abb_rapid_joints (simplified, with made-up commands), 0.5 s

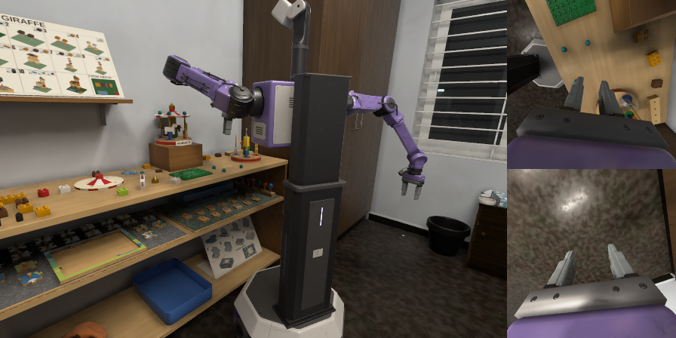R joints 146 84 -77 66 49 -41 -25, -15 -729 652, 0 0 -100, 100 7 0, 60. L joints 128 48 59 122 -43 -98 3, 414 178 968, 2 10 -99, 100 -6 2, 30. Torso joints 706. Base. Camera -896 618 1120, 88 -40 -24, -41 -91 3
T_ROB_R: MoveAbsJ [146.2,83.7,-76.9,66.5,48.7,-40.9,-24.7], v10, fine, tool0;
T_ROB_R: g_MoveTo 60.0;
T_ROB_L: MoveAbsJ [128.1,47.9,59.4,122.4,-42.9,-98.1,2.9], v10, fine, tool0;
T_ROB_L: g_MoveTo 30.5;
Set_torso [705.7];
Set_base [0.0,0.0,0.0];

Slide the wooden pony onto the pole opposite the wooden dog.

T_ROB_R: MoveAbsJ [146.1,83.7,-76.7,66.4,48.5,-40.7,-24.7], v10, fine, tool0;
T_ROB_L: MoveAbsJ [140.0,93.5,47.2,137.7,-46.1,-120.1,24.0], v400, fine, tool0;
